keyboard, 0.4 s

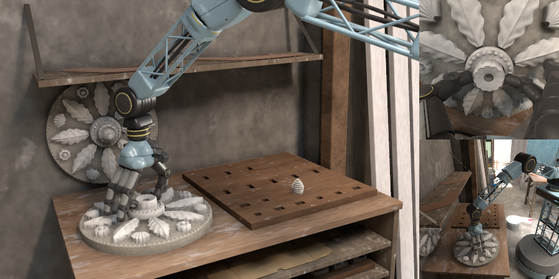R -197 475 1134, 1 100 0, -69 1 -73, 55, tips 0 -41 166, 30 104 172, 0 37 165, -30 102 172. Base. Camera 541, -1 27 96, 100 5 0

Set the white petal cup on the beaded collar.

> d1 r13 z3 thumb 0 -2 2 index 0 -1 0 middle 0 3 2
